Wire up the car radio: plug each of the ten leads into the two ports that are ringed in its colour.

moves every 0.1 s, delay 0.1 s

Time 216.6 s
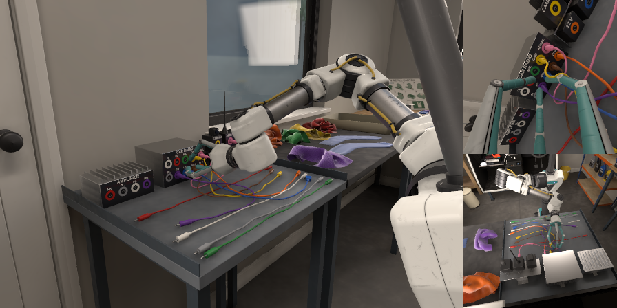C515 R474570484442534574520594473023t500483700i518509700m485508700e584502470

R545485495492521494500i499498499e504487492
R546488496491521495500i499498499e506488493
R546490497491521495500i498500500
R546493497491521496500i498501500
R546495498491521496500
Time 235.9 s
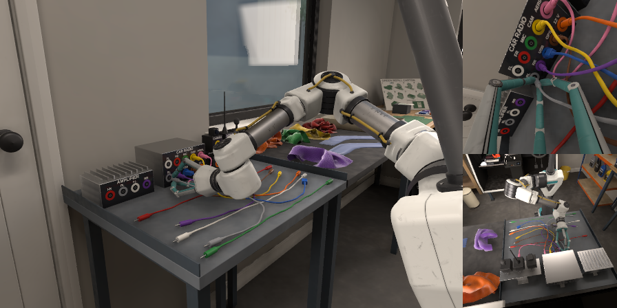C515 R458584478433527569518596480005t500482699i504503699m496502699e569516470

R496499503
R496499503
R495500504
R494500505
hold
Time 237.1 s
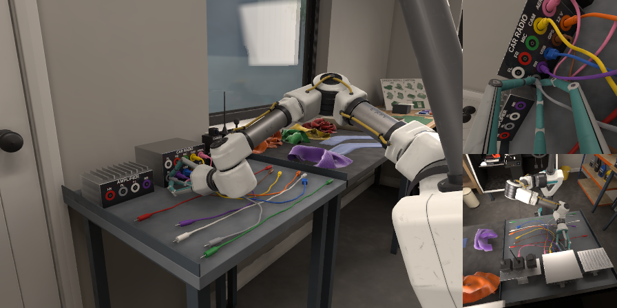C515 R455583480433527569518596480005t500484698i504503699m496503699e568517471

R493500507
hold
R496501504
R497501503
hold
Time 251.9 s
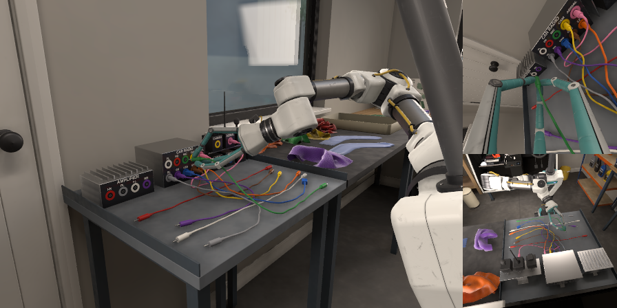C515 R478561459416543533540590484006t500482699i504503699m495502699e614514481

R494510550505522508500e476511504
R491515547506522508500
R490519542506520508500
R490522531505514506500e471517504
R490522522e481514503
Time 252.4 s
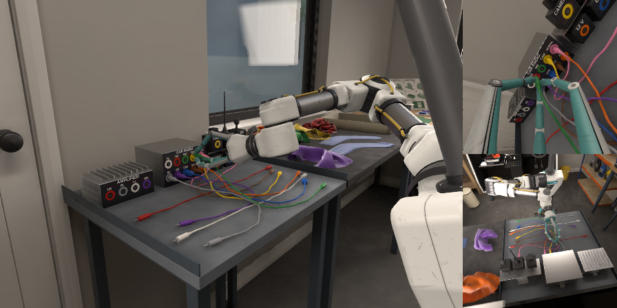C515 R475568484427529562522596481006t500482699i504503699m495502699e601520483

R493514511
hold
hold
hold
hold
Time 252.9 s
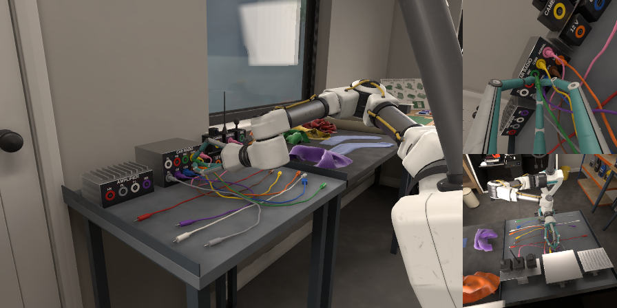C515 R473571487428528564521596482006t500482699i504503699m495502699e599521483

R496501501500498500500t500508498i490494496m509495496
R492502503499496499500t500509497i489493495m511494495
R490503505
R491500505
R492499505
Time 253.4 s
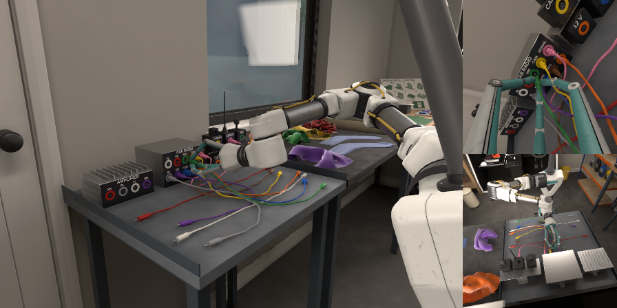C515 R471573489426529561522596481006t500483699i504503699m495503699e600522484

R494498504
R495498504
R496498503
R496499503i489492495
R497499503t500510497i488491494m513493494
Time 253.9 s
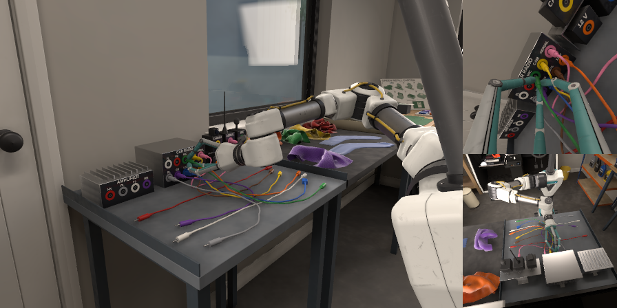C515 R468572490426529561523596481006t500483698i504504699m495503699e599523484

Rt500511497i486490493m515492493
R498499502t500512496i484489492m516491492
hold
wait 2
R497500504
R496500506
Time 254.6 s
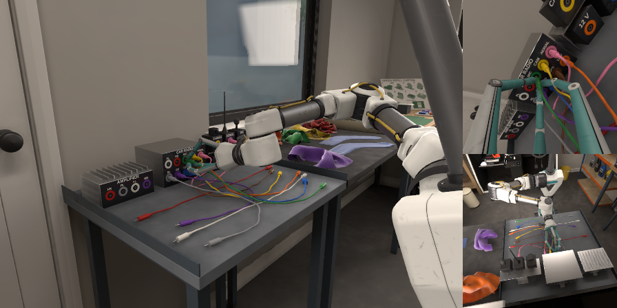C515 R468572491426529561522596482005t500484698i503504699m495503699e598523484

R496500506
hold
R498500502
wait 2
R497500502t500514496i481486490m520488490e499499500
R496500503
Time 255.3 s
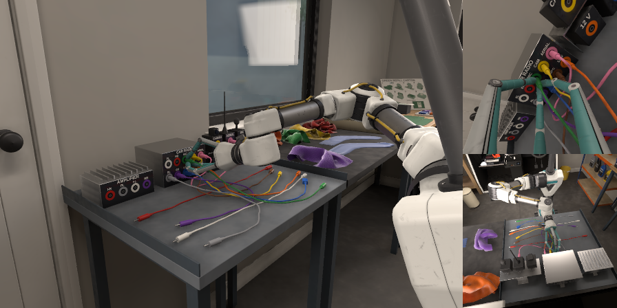C515 R467572492426529561522596482005t500485697i503505699m495503699e598524484

R499499501t500511497i488490493m514492493
R501498498t500504500i501498498m500500498
R502496498500502500500t500499502i511503501m491505501
R502495497500503500500t500498502i512503501m491505501
R505495494500503500500i512502501m492504501
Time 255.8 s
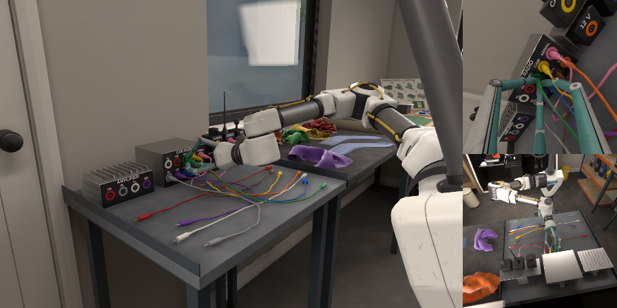C515 R467572492426529561522596481009t500484698i506507698m493505698e598523484

R509497491i509501501
R511499489i507500500m499500500
R511501490i505499500e504498500
R507502493i503499500e502499500
Ri501500501
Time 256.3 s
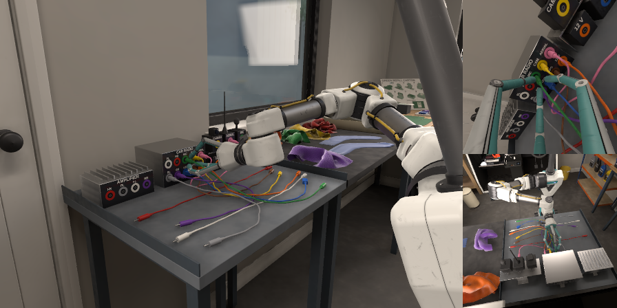C515 R471572489428529563521596481023t500483700i518509699m485508699e598522483

Ri500500501
Rt500503500i499501500m502499500
R500498498t500505500i494499500m504498500
Rt500505500
Rt500505500i495499500m504498500
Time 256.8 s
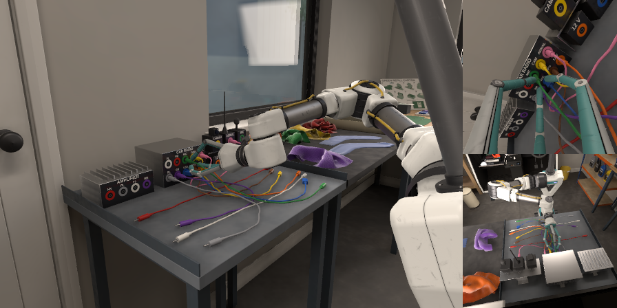C515 R471572489428529563522596481017t500486700i515508700m488507699e598522483

Rt500499500i495498500m504498500
Rt500499500i495497500
Ri495497500m504498501
Ri495497500m504498501
Ri495497500m504497500
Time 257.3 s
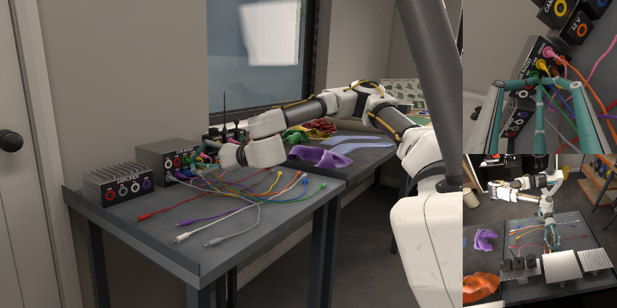C515 R471572489428529563522596481007t500486700i508504700m493504700e598522483

Rt500502499i498499499m502498499
Rt500509497i491494495m510494495
Rt500517494i481489490m519489490
Rt500519493i477487488m524487488
hold
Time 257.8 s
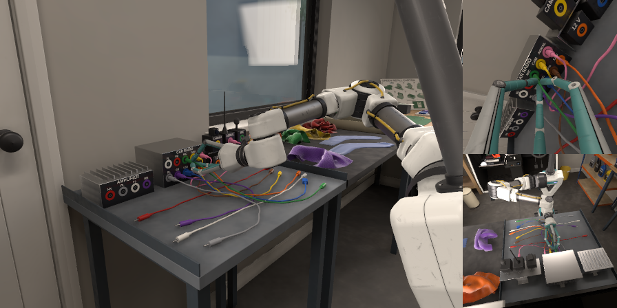C515 R471572489428529563522596481002t500490698i506503699m495503699e598522483

R500499499
R498499500
R497499502
R495499504
R494499506
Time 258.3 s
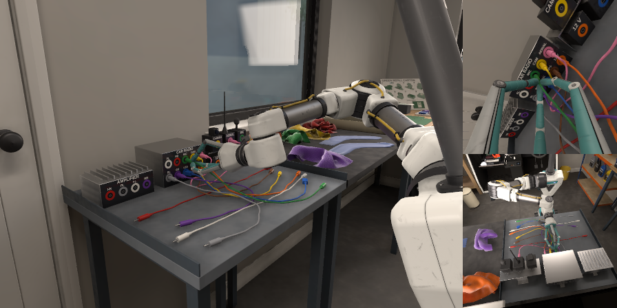C515 R471572489428529563521596481001t500491698i505504699m496503699e598522483

R493499507
R492500508
R491500509
R491500509
hold
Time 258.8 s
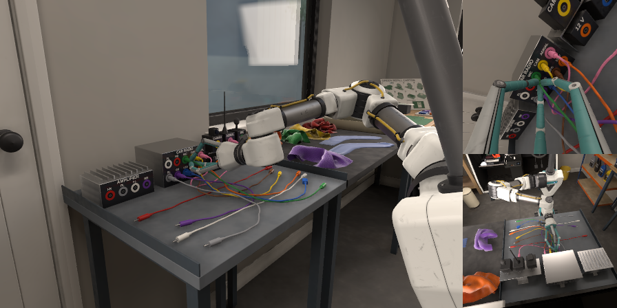C515 R470571490428529563521596481001t500492697i505504699m497504699e598522483

R493502508500501499500
R494502508
hold
hold
R498501503
R502500499
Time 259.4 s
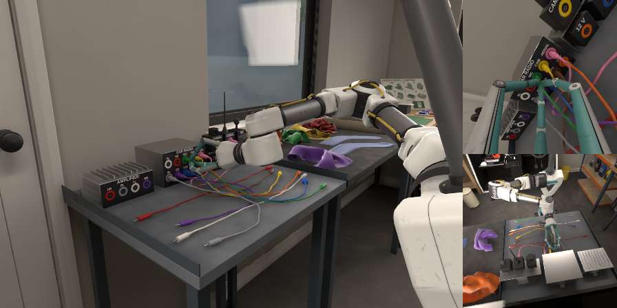C515 R469571490428529563522596481001t500493696i504506699m497506699e597522483

R503499497
R503499497
R503498497
hold
hold
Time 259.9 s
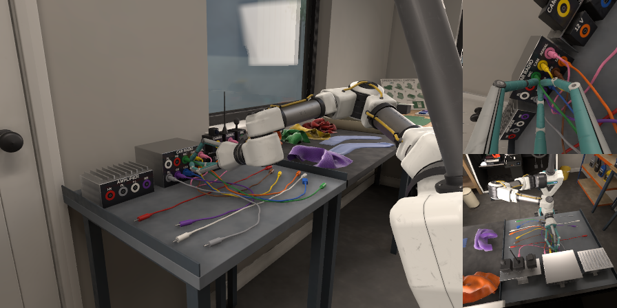C515 R470571490428529563522596481001t500491698i504504699m497504699e598522483

hold
Rt500514495i482488491m518487490
Rt500505498i493494496m507494495
Rt500496501i505502500m494502499
Rt500493501i510505500m489505500
Rt500493502i511505501m487505501
Rm492503501
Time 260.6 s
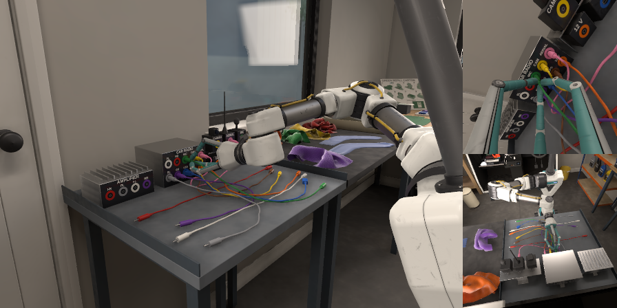C515 R471571490428529563522596481009t500487699i508506699m492506698e598522483

Ri502501500m498501500
Rt500501500m501500500
R500497498
R500493498e502498500
R500491498e502496499
Re502498500
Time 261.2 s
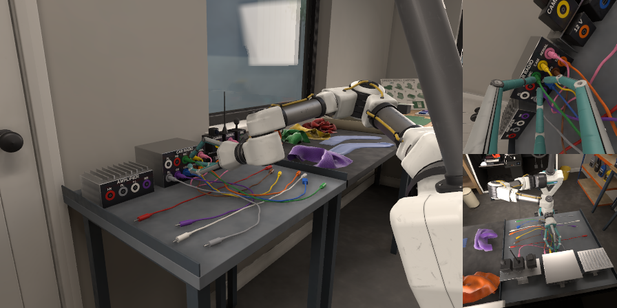C515 R471571489428529563522596481021t500483700i515509699m485509699e598522483

hold
hold
hold
hold
hold
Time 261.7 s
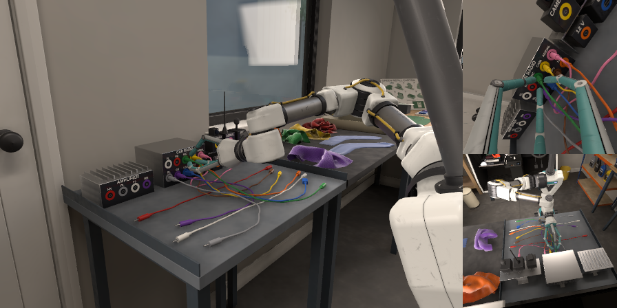C515 R471569489428529563522596481021t500483700i515509699m485509699e598520483

R507488496500502500500
R514478494499504499500e507488497
R520471493497510497500e501480492
R522474494495516495500e491478489
R523479497494520494500e482481488
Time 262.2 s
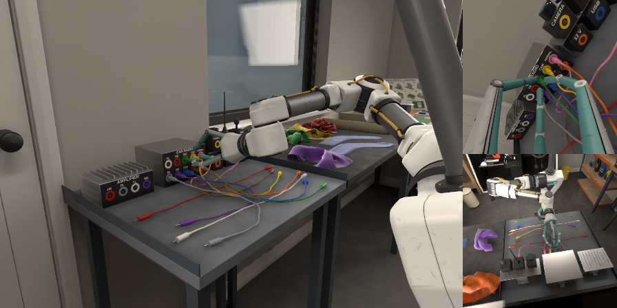C515 R475563488432531566522595478021t500483700i515509699m485509699e600517481

R524483501493522494500e483484489
R525484504493522495500e486484489
R527485506493523496500e487488491
R526488508492523496500e487491492
R526490510492522496500
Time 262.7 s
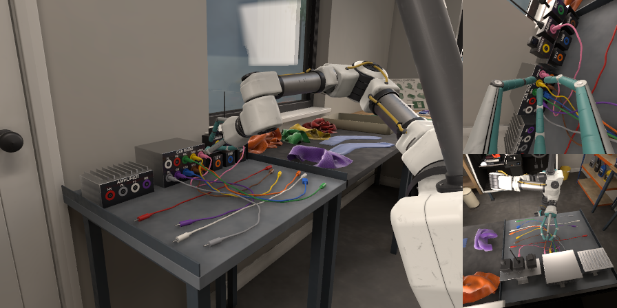C515 R488557491461544581519590460021t500483700i515509699m485509699e592508476

R526491511492522497500
R525492512492522498500
R524494514491522498500
R524495516491522499500e495499498
R525497518491522499500e497495496
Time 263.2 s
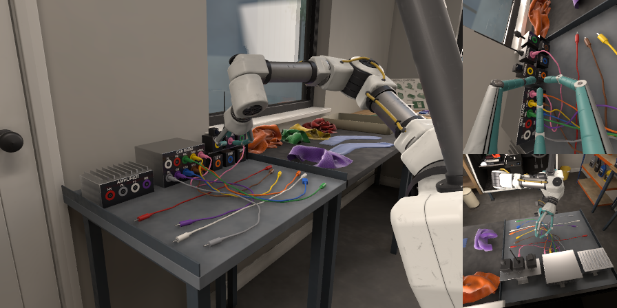C515 R500554496487555583508584446021t500483700i515509699m485509699e590506474

R524497519492522500500e498493495
R523498519492522500500e498493495
R523499520492522501500e499494496
R523501521492522502500e499499499
R522502522492522503500e498504502
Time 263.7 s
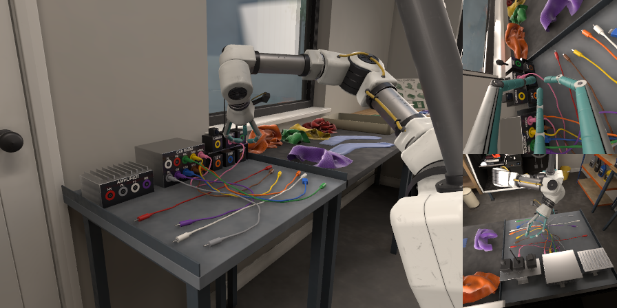C515 R512555504513565575489576436021t500483700i515509699m485509699e589503472

R521505523492522503500e498503501
R520508523492522503500e497503501
R519511522492522504500
R517515521493521505500
R514523519493520505500
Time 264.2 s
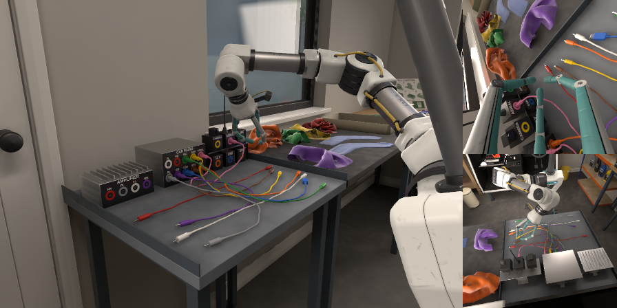C515 R523558513532575558463566435021t500483700i515509699m485509699e589503472

R510530516495518504500
R507537509496513503500
R504541504
R502531501
hold
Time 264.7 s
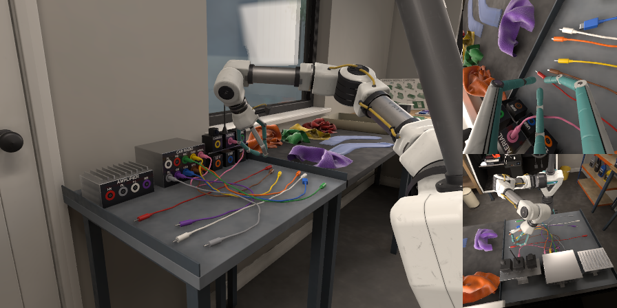C515 R527573519540581543445559441021t500483700i515509699m485509699e588512477

hold
hold
R500499498
hold
R504500503500503500500
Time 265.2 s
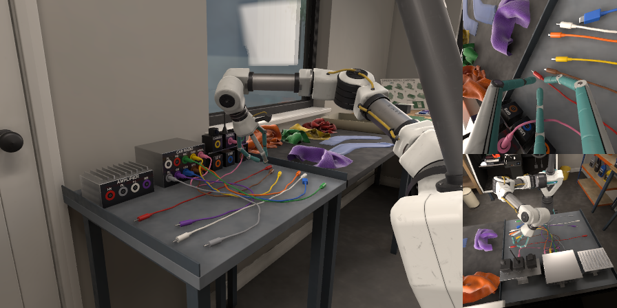C515 R528577519540581543445559441021t500483700i515509699m485509699e588514478

R511502512501510500500
R517507519501516500500
R517512520500519500500
R513515515500516500500
R507515507500510500500
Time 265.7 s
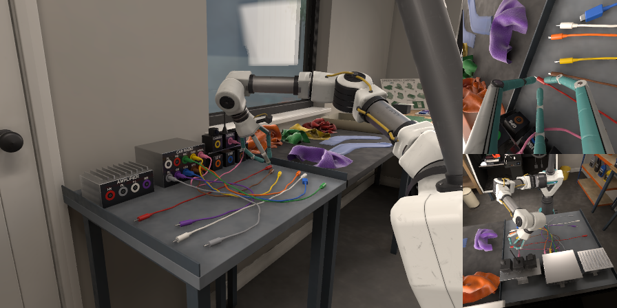C515 R533580525547581535435558452021t500483700i515509699m485509699e586518479

R503514502
R501511499
R500509498m500499500
R500506498
R500504499i500500501
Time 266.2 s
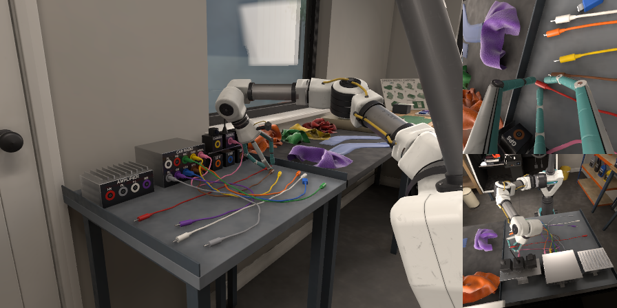C515 R534586526549581532432559456020t500483700i514508699m485507699e586520480

Rm500502501
Ri501503502
Rt500504499i499502501m502502501
Rt500506500i496501501m504501501
hold
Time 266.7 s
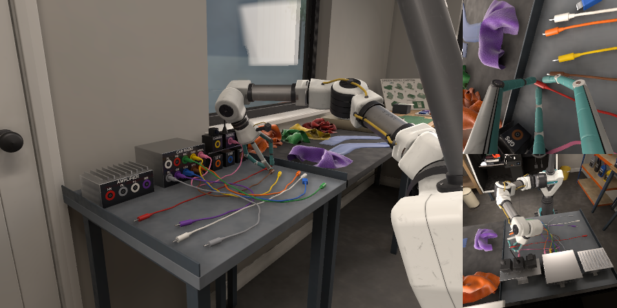C515 R534586526549581532432559456013t500487699i513504699m488504699e585521480

Rt500499500i496501501m500503501
Rt500504498i496500499m505500499
hold
hold
hold
R502480500500496500500
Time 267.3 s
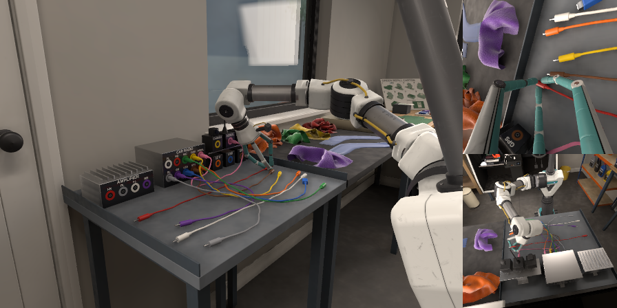C515 R534586526549581532432559456011t500488699i511503699m489504699e586521480

R506462504499492501500
R518455515498486502500t500502500
R529467524498482503500e541485503
R528494526498483502500e541497506
R520514519498486502500
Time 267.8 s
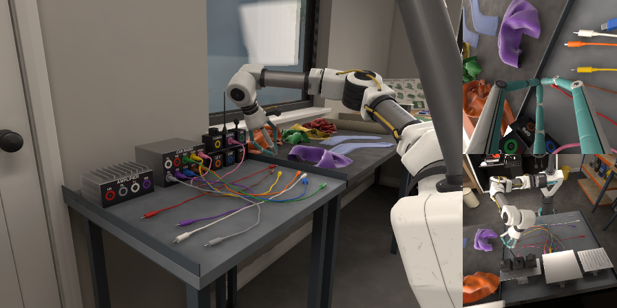C515 R540574533541583538439556444005t500491699i508504698m492504698e595515480

R509517508499491501500t500501500i499500500
Rt500503501i498500501m502499501
hold
Rt500503501i498499501m502499501
Rt500504500i497498500m504498500
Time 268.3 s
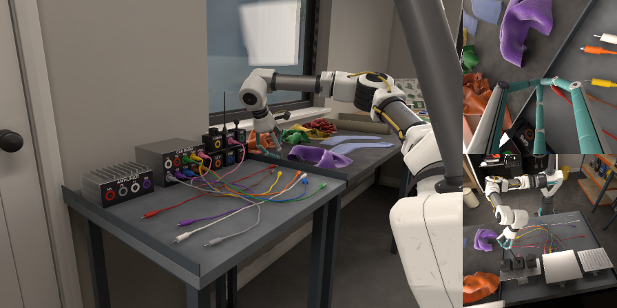C515 R543579537536584541445554437001t500494700i507504699m494504699e604516482

Ri496498500
Rt500502499i499499499m501499499
Rt500505498i496497498m504497498
R498497496500501500500t500504498
R491493489501503499500t500499499i501500499m500500499
R483491481502505498500t500491500i506503500m494503500
R475491473502506498500t500488500i509505500m491505500
R473494470502506498500
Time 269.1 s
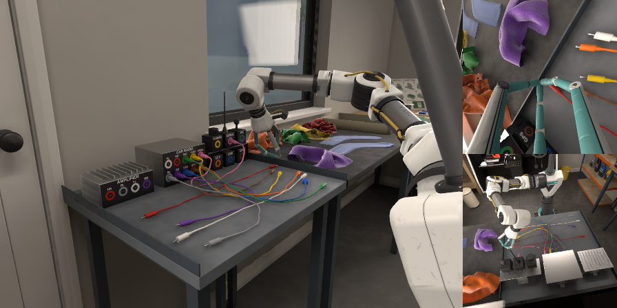C515 R541578534538583541443555439003t500492699i507504699m493504699e600515481

R474497471502506498500
R479500476502506498500
R487501485
hold
hold
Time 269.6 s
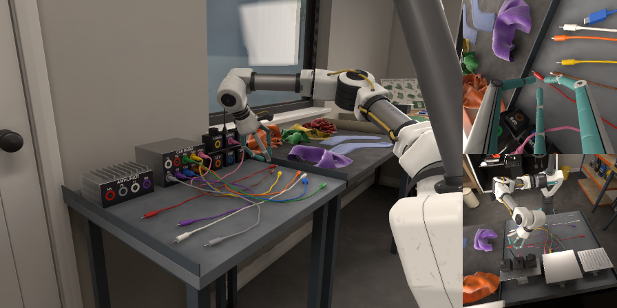C515 R531577523544581539440559446021t500483700i515509699m486509700e588514478

hold
hold
R509501507500498500500
R517504514500497500500
R522509518500496500500
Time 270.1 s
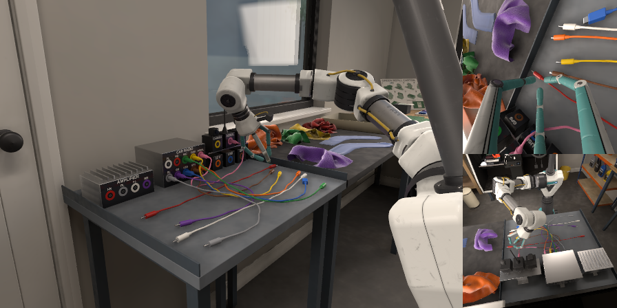C515 R532578524543581540441559445021t500483700i515509699m486509700e588515478

R519513515500496500500
R511515508
R505515503
R501513499
R500511499
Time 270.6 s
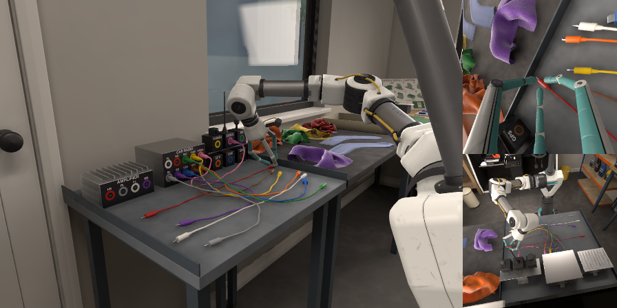C515 R538584530542581541443559443021t500483700i515509699m486509700e596517481

R501508499
R501505499
R501504499i500501501
hold
Rt500503500i499502501m502502501
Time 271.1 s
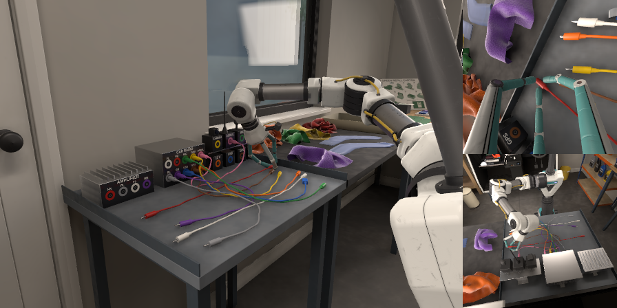C515 R538586529541581542443559443019t500483700i514506698m486506698e595519482

Rt500505500i497501501m504501501
Rt500505500i497501501
Rt500501500i497501501m504501501
Rt500501500i500503501m500503501
Rt500504498i497501499m503501499
hold
Rt500504499
hold
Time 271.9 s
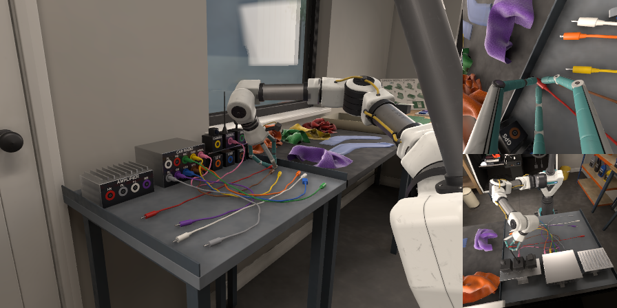C515 R538586530541581542443559443011t500487699i511504698m489504698e595519482

hold
R502481500500499501500e501491497
R504462502499498501500
R511455508498497502500
R517467512497496503500
R517495515497496502500
R514514513498496502500
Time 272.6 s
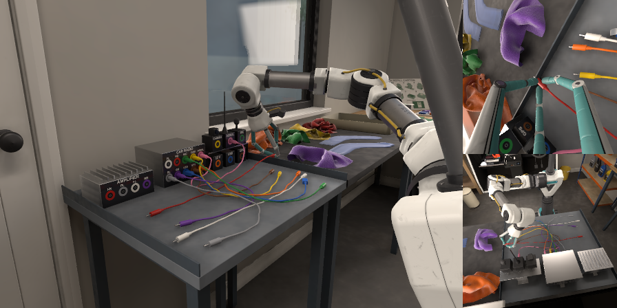C515 R541575532538583541443556440011t500489699i511506699m489505699e600514480

R508516507
hold
hold
hold
hold
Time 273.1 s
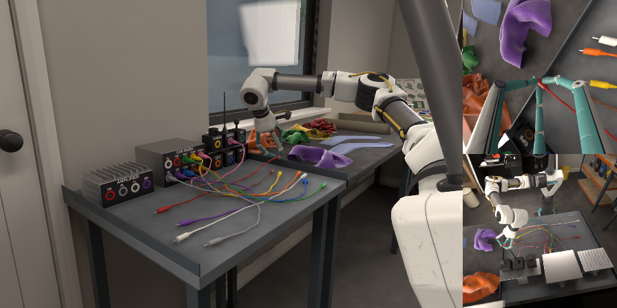C515 R544579536535584541445554437011t500489699i511505699m489505699e605516482

R498503496506500495500i498500500m502500500
R497506494512500490500t500501500i499500500m501500500
R495509492516500485500t500499500i501500500m499500500
R495511493518500484500t500499500i501501500m499501500
R496511494518500484500t500499500i502502500m498502500
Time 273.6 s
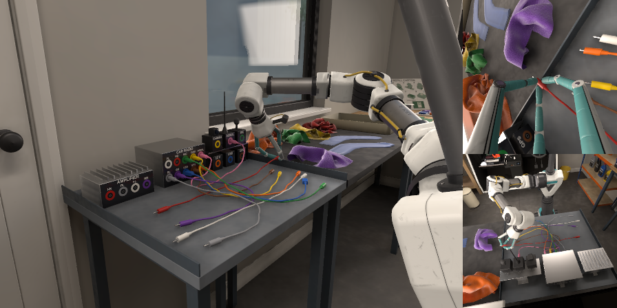C515 R543580535545573551452568445014t500486699i512505699m488505699e597515480

R497509495517500486500
R498506496511500490500i501500500
R499503498506500495500t500504499
Rt500506498
Rt500503499i498500501m502500501
